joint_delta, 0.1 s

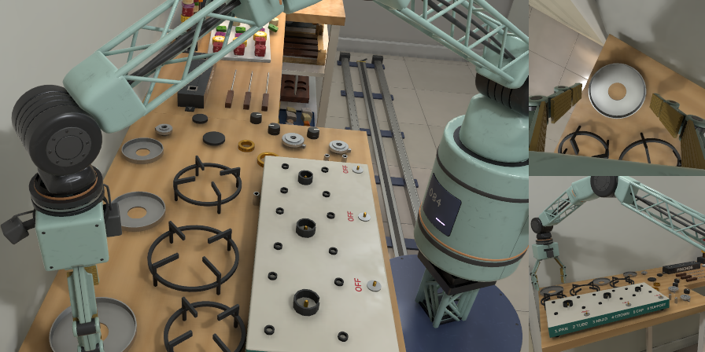R joints -15 56 60 0 63 17, 1000 266 47, 0 0 -100, -3 -100 0, 144. Torso joints 28. Base. Camera 972 871 743, -30 -75 -59, -94 32 7

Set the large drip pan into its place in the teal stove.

R501502503500495500500
